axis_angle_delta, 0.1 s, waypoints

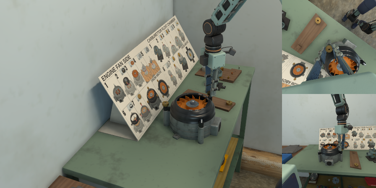R 426 -243 135, 0 0 -100, -74 67 0, 26. Base. Camera 139 925 807, 41 -76 -50, -90 -44 -6

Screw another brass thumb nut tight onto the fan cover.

position: 0.0 0.0 -0.6; rotation: 0.00 0.01 -1.00 0.4; gripper: 1.3
base: 0.0 0.0 0.0
